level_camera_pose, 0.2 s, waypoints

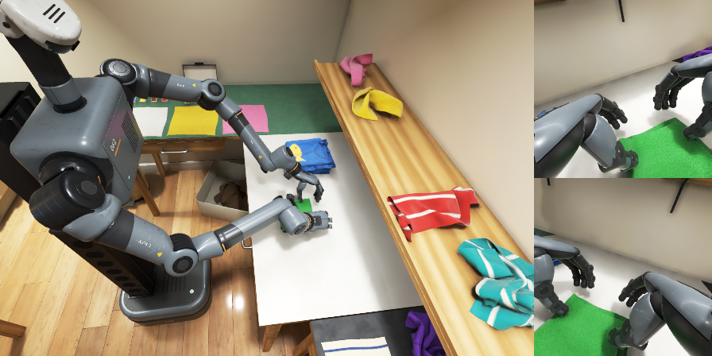R 226 868 517, 2 91 42, 99 -7 11, 50, tips 17 13 124, 27 80 125, 6 80 124, -16 80 121. L 221 873 618, 10 91 -39, -99 6 -11, 50, tips 17 -13 124, 27 -80 125, 6 -80 125, -16 -80 121. Base. Camera 1721, 4 77 64, 100 -5 0
R556717379502591542599493511050t500500500i500500500m500500500r500500500 L555718405510591461401506489050t500500500i500500500m500500500r500500500 B500500500

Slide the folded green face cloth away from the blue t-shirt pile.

R557708379509590542599486510050t500499500 L556709405517591461402514489051t500501500r500499500
